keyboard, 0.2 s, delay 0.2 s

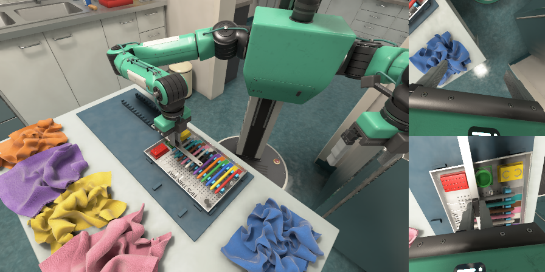R -75 521 460, -1 100 0, 68 1 73, 11. L 362 347 269, 1 100 0, 100 -1 3, 110. Base. Camera 598, 4 73 68, 100 -5 0

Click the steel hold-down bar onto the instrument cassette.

R> d37 s19 x11
